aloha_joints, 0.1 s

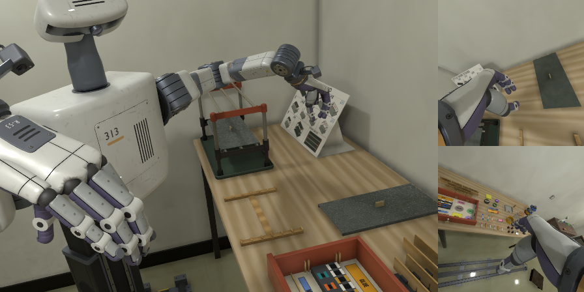R joints 81 72 -26 119 -85 103 -152, 413 -329 1352, 5 4 -100, 95 29 6, 96, tips 15 -12 123, 21 106 124, 4 106 125, -13 107 122, -28 104 102. L joints 118 107 -105 124 -126 93 -105, 375 558 1142, 4 -2 -100, -46 -89 0, 25, tips 15 -27 125, 24 -67 125, 7 -67 125, -10 -40 66, -21 -39 59. Torso joints 799. Base. Camera 696 -500 1572, -50 75 -42, 85 51 -11
[2.057, 1.863, -1.835, 2.157, -2.199, 1.632, -1.825, 0.26, 0.015, -0.027, 0.125, 0.024, -0.067, 0.125, 0.007, -0.067, 0.125, -0.010, -0.040, 0.066, -0.021, -0.039, 0.059, 1.410, 1.263, -0.462, 2.077, -1.475, 1.799, -2.644, 1.00, 0.015, -0.012, 0.123, 0.021, 0.106, 0.124, 0.004, 0.106, 0.125, -0.013, 0.107, 0.122, -0.028, 0.104, 0.102, 0.799, 0.000, 0.000, 0.000]

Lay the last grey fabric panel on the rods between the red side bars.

[2.059, 1.878, -1.832, 2.158, -2.199, 1.624, -1.836, 0.26, 0.015, -0.026, 0.124, 0.024, -0.067, 0.125, 0.007, -0.067, 0.125, -0.010, -0.040, 0.066, -0.021, -0.040, 0.059, 1.421, 1.257, -0.462, 2.086, -1.473, 1.810, -2.632, 1.00, 0.015, -0.012, 0.123, 0.021, 0.106, 0.124, 0.004, 0.106, 0.125, -0.013, 0.107, 0.122, -0.028, 0.104, 0.102, 0.799, 0.013, -0.016, -0.039]
